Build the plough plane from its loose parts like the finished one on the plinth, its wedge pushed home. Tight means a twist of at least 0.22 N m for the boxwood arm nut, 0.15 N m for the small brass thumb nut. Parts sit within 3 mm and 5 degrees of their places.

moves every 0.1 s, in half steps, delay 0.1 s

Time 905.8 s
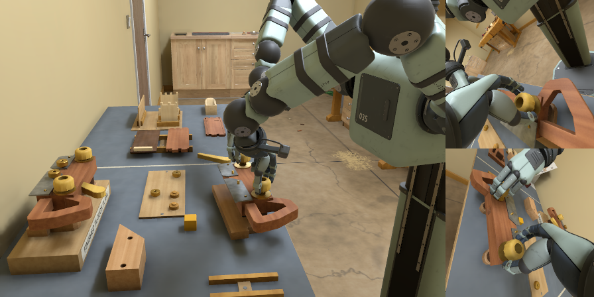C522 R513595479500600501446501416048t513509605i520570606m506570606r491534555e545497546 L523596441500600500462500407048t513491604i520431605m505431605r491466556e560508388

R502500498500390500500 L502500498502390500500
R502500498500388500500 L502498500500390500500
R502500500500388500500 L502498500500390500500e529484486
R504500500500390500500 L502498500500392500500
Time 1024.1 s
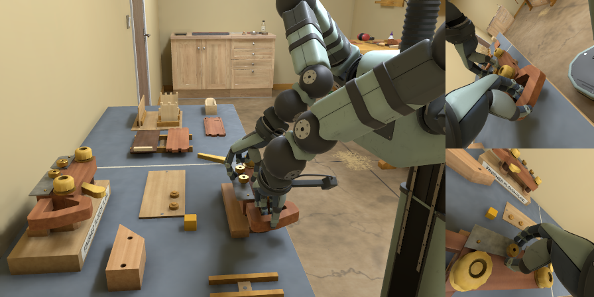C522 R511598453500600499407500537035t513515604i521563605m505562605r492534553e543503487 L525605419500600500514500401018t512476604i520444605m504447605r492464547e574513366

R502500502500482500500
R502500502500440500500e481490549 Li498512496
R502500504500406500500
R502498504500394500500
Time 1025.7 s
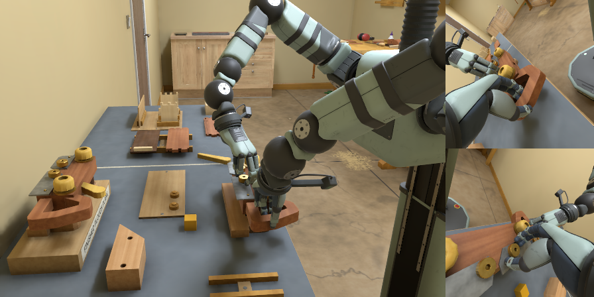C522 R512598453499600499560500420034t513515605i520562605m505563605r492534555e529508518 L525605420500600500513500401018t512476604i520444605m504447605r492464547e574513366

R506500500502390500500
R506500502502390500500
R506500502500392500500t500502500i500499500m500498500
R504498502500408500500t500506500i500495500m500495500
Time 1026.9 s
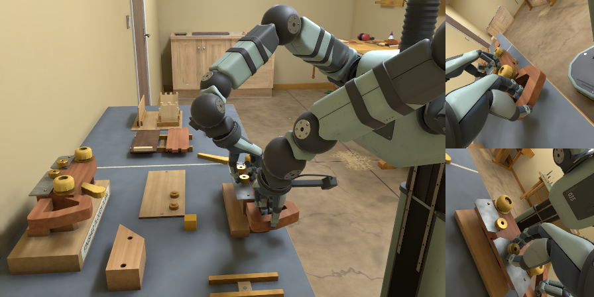C522 R512598452500600499591500542018t513523604i520555605m505554604r492534554e534515484 L525605419500600500513500401018t512476604i520444605m504447605r492464547e574513366

R502498504500584500500i499491497r500500498
R500498506500606500500t503515496m499493498r500500498
R502498504500610500500r500500498
R502496502498612500500e486480603
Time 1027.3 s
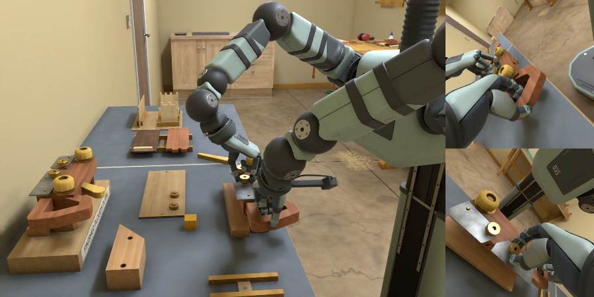C522 R512599452500600500600500492017t511524604i520554605m505554604r492534551e529513497 L525605419500600500513500401018t512476604i520444605m504447605r492464547e574513366

R502496502498612500500i499492498r500500498
R502496504500610500500
R502496504500610500500
R502496502498610500500t504516495r500501499
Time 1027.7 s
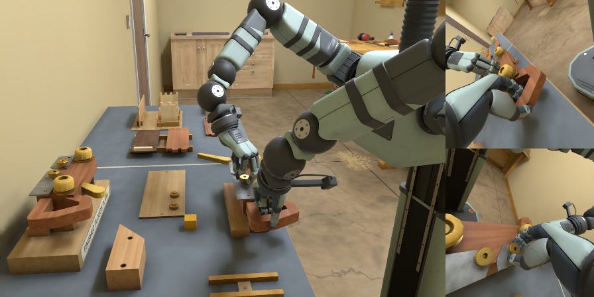C522 R512599453500600500561500421017t512524604i520555605m505553605r492534549e529508517 L525605419500600500513500401018t512476604i520444605m504447605r492464547e574513366

R502496502498610500500
R502498502500610500500e521474515
R502498500500610500500
R500498500500606500500t504515495i498491497r500501499e525470453
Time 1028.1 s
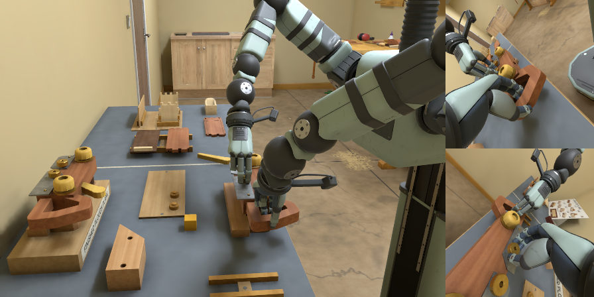C522 R512599453500600500483500401017t512524604i521555605m505553605r492535548e534502526 L525605420500600500513500401018t512476604i520444605m504447605r492464547e574513366

R500498500500602500500e512486441
R500498500500602500500e498504430
R498498500500602502500e491518413
R498498500500602502500e507516390
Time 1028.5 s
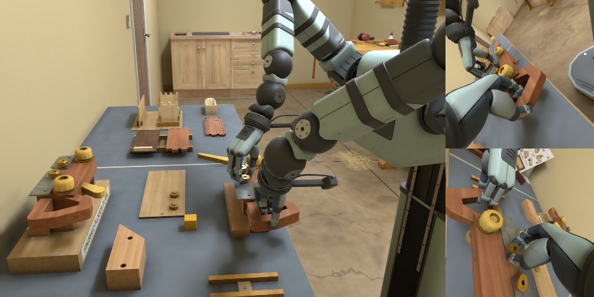C522 R512599454501600500419501441017t513524604i520555605m505552604r492536547e536499515 L525605419500600500513500401018t512476604i520444605m504447605r492464547e574513366

R498498500500608500500
R500498500502600500500t501508498i499496499m500498499
R502498500502582500500t500501500i500501500m500501500
R502498502500554500500t500499500
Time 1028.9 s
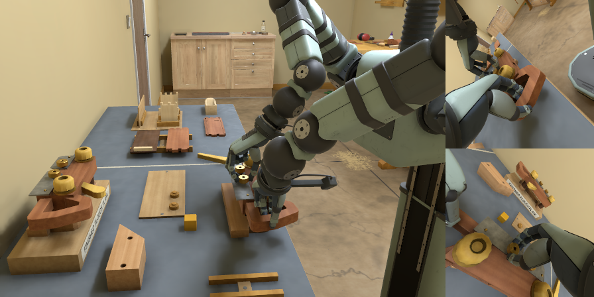C522 R511598453500600499401500513017t513523604i520554605m505551604r492536547e540501493 L525605419500600500514500401018t512476604i520444605m504447605r492464547e574513366

R500498504500524500500i500501500m500501500
R500500502500506500500t501500500i500501500m500501500
R502500502t501500500i500502500m500502500
Rt502497500i500505500m500505500
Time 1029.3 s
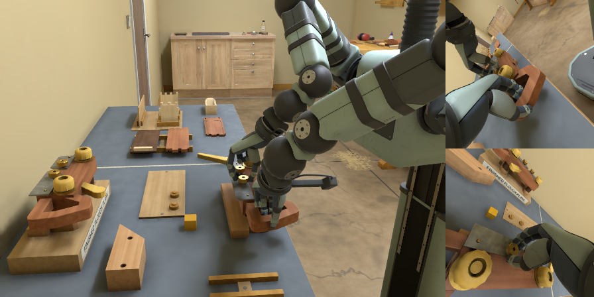C522 R511598453500600499407500536021t512520604i520556605m505553604r492536547e542503487 L525605419500600500514500401018t512476604i520444605m504447605r492464547e574513366

Rt501494499i500506500m500508500r500499504
Rt501494500m500508501r500498505
Rt500497500r500498506
Rr500499505
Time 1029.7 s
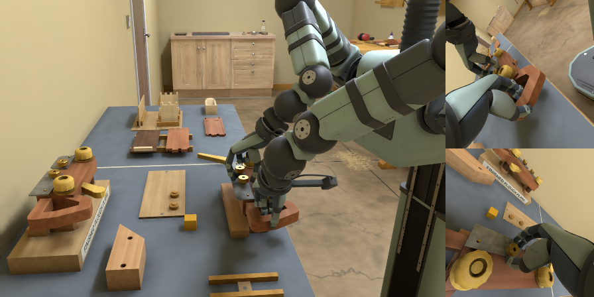C522 R511598453500600499407500536030t513517604i520561605m505559604r492535549e542503487 L525605419500600500514500401018t512476604i520444605m504447605r492464547e574513366

Rt499501500
Rm501500500
R502498502500476500500e491498519
R502498502500432500500
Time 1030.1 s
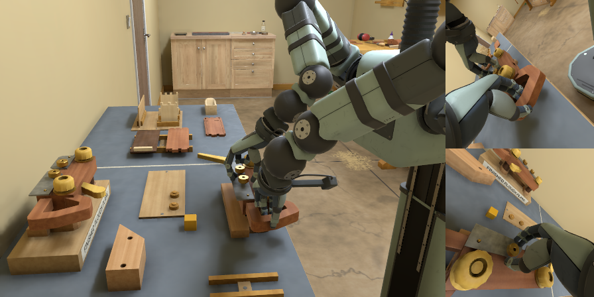C522 R511598453500600499407500536034t513515604i520562605m505563605r492534555e542503487 L525605419500600500514500401018t512476604i520444605m504447605r492464547e574513366

R502498502500402500500
R502498504498394502500
R502498504498396502500e479490613 Lt501477491i499511497m501510496
R504500502500398500500e498484594
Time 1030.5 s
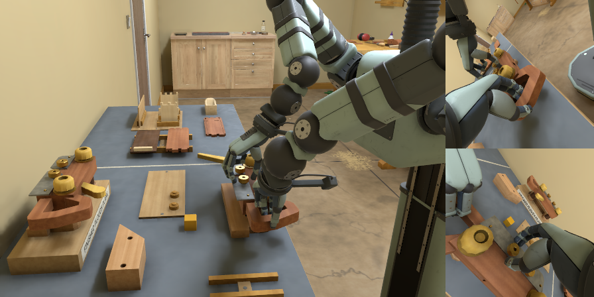C522 R511598453500600500403500475034t512516604i520562605m506563605r492534555e537500504 L525605419500600500514500401018t512476604i520444605m504447605r492464547e574513366

R504498500500398500500e505488572
R502496500500396500500 Lm499509497
R500496500500394502500
R500498502500390500500
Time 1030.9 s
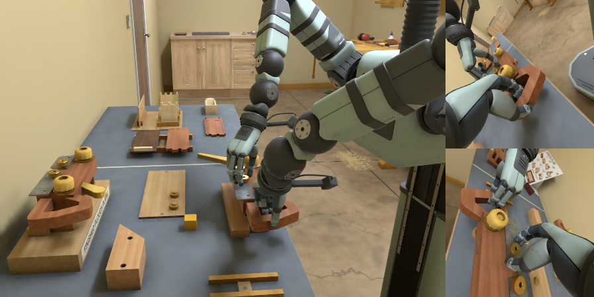C522 R512598453500600500447500415034t512516604i520562605m506563605r492534555e536499522 L525605419500600500514500401018t513476604i520444605m506447606r492464547e574513366

R502500500500388500500
R504500500498388502500
R504500500500390502500
R504498500500390500500
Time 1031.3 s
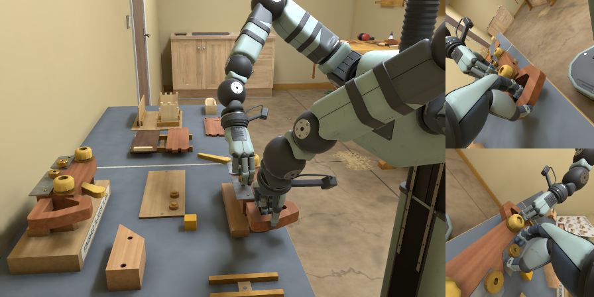C522 R512598453500600499526499403034t512516604i520562605m506563605r492534555e531506525 L525605420500600500514500401018t513476604i520444605m505447606r492464547e574513366

R504500500502388500500
R504500500502388500500 Lm500510496
R506500500500390500500
R506500502500390500500
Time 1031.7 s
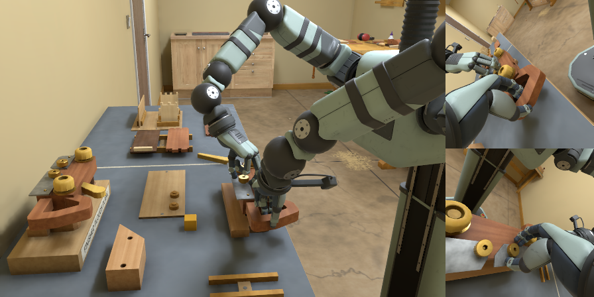C522 R512598453499600499584500445034t512516604i520562605m506563605r492534555e528511507 L525605420500600500514500401018t513476604i520444605m505447606r492464547e574513366

R506500502502394500500t500502500i500498500m500498500
R504498502502412500500t500505500i500495500m500495500
R504498502500438500500t500509500m500495500
R502498504500468500500t500504500i500495500m500495500
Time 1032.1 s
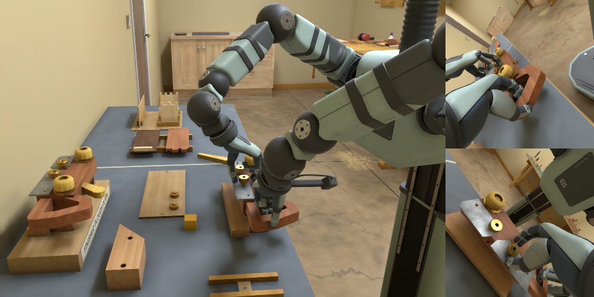C522 R512598452500600500596500528030t512517604i520560605m506561605r492534555e533515488 L525605419500600500514500401018t513476604i520444605m506447606r492464547e574513366

R502500504t500504500i500495500m500495500
Rt500498500i500495500m500495500
Rt501504499i499499499m500499499
R502498502500510502500t501511497i499497499m499497498r500500498
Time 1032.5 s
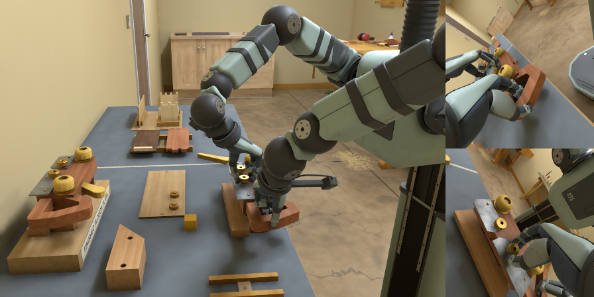C522 R512598452500600500591500542021t512521605i520555605m506554605r492534555e534516484 L525605419500600500514500401018t513476604i520444605m506447606r492464547e574513366

R502498502498550502500t502518495i499494498m499495497
R502498504498590500500t501513496i499495498m500496498r500500497
R499498508498606498500t502509497m500498499
R502498506500608498500t503511497i499494498m500497499r500500498
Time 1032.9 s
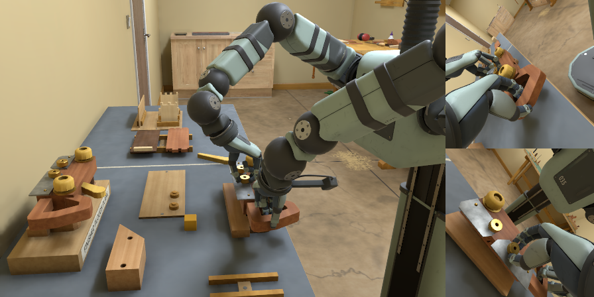C522 R512599452500600499600501508017t511525604i520555605m505553604r492534553e531514493 L525605419500600500514500401018t513476604i520444605m506446606r492464547e574513366

R502496504500610500500t504512497i499493499m500495499r500500498e488480599
R502496502500610500500t504513496i499492498m500495498r500500498
R502496504500610500500t504514496i498491498m500494498r500500498
R502496504500610500500t504515496r500500498
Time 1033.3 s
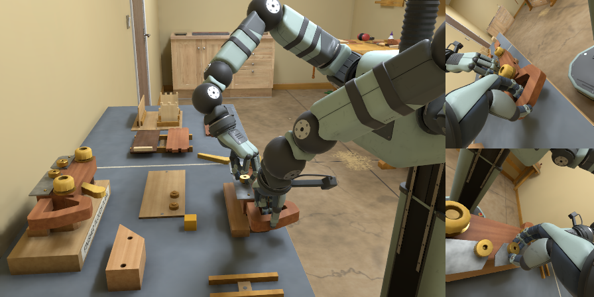C522 R512599453500600500581500441017t511525604i520556605m505553604r492534551e528509514 L525605419500600500513500401018t513476604i520444605m506446606r492464547e574513365

R502496502498610500500
R502496502498604500500t502511497i499493498m500496498
R502496500500586500500t500503499i500498499m500499499r500500501
R502496500500564500500t500500499i500501500m500501500e512486501 Lm499511495
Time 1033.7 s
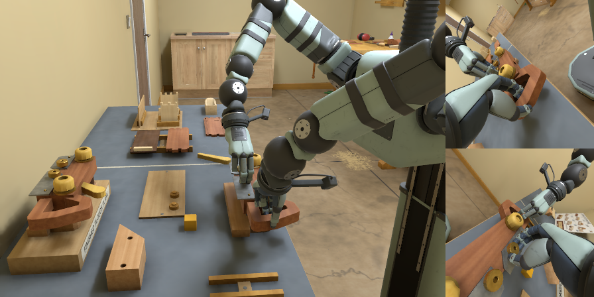C522 R512599453500600500503500400016t512525604i520555605m505552604r492534549e532504526 L525605420500600500513500401018t513476604i520444605m506447606r492464547e574513365

R500496500498534502500t501500500
R500498500t501500500i500502500m500501500
Rt501500500m500502500
Rt501498500i500504500m500504500
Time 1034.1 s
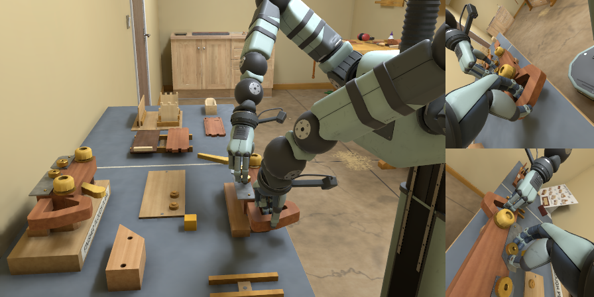C522 R512598453500600499473499404020t511522604i520557605m505553604r492534550e534502527 L525605419500600500513500401018t513476604i520444605m507447605r492464547e574513366

Rt501494500i500506500m500508501r500500502
Rt502493500i500504500m500507501r500500504
Rt501496500i500502500m500505501r500500504
Ri500501500r500500503
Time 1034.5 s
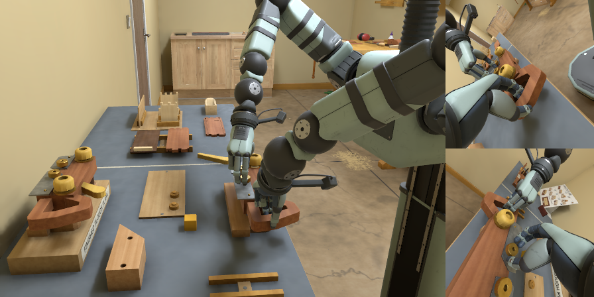C522 R512598453500600499474499404031t512517604i520562605m505560605r492534552e534502527 L525605419500600500513500401018t513476604i520444605m507447605r492464547e574513366

Rr500500502
Rm500501500
R502500502500490500500r500500501
R504500500502446500500
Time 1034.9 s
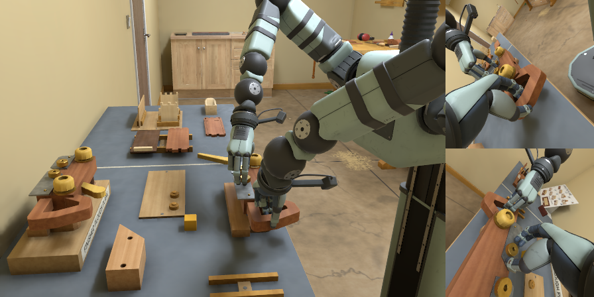C522 R512598453500600499475499403034t512515604i520563605m505563605r492534555e534502527 L525605419500600500513500401018t513476604i520444605m507447605r492464547e574513366

R504500500502404500500 Lt502477491m498511495
R502500502500384500500
R502500502500384500500t500502500i500499500m500498500
R504498500500398500500t500505500i500495500m500494500 Lt501481493i499509497m499509496
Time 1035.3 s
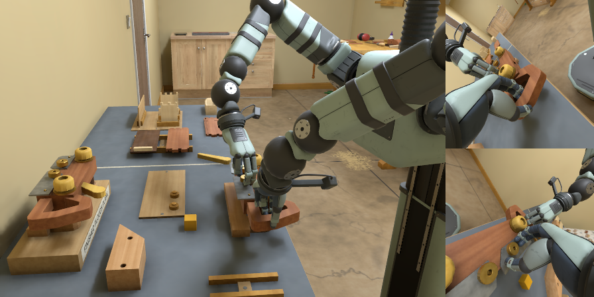C522 R512599453500600500542500409034t512516604i520563605m505563605r492534555e530506523 L525605420500600500513500401018t513476604i520444605m505447605r492464547e574513366

R506498500500422500500t500508500i500492500m500495500 Lt501484495i499507498m500508497
R506498502500458500500i500496500m500495500
R504498502500486500500t500503500i500496500m500495500
R504500504t500503500i500501500m500495500
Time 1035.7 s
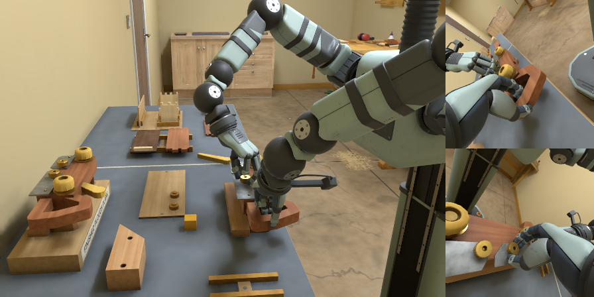C522 R512598453500600500579500439022t512522604i520557605m505557605r492534555e528510512 L525605419500600500513500401018t512476604i520444605m506446606r492464547e574513366

Rt501502500i500499500m500499500
Rt501510498i499495499m500497498r500500498
R502500502500502500500t502517494i499491497m500493496
R504500500500510500500t502518494i499491497m500492496r500500497
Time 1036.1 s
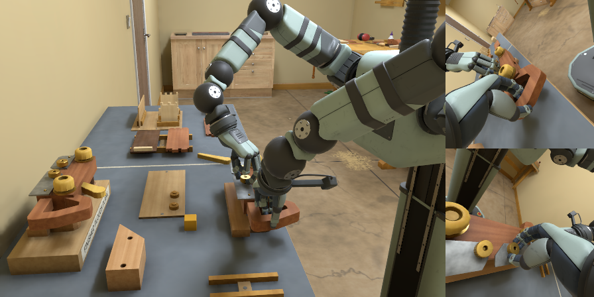C522 R512598453500600500579500439018t512524604i520556605m505554605r492534554e528510512 L525605419500600500513500401018t513476604i520444605m506447605r492464547e574513366

R504500500500542500500t503519494i499489497m500491497
R504498502500574500500r500500498
R504498502498590500500t504522492i498489497r500500498
R502500502498594500500t505524490i497488496m499490496r500500498e510486557
